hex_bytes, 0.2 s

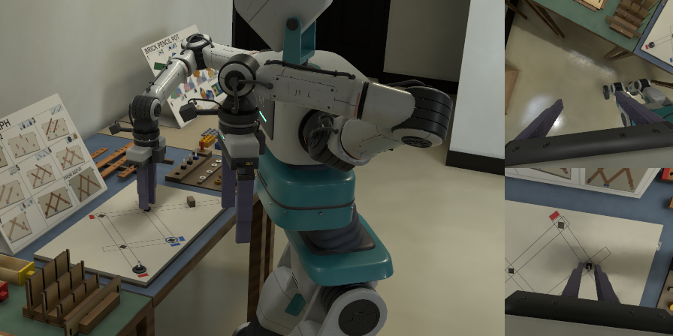R -245 900 1881, 0 100 0, 37 0 93, 28. L -8 622 1247, 0 100 0, -21 0 98, 128. Base. Camera 942, 1 39 92, 100 -4 0

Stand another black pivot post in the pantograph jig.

80D85966D800800800C80800800800800800800000800800800
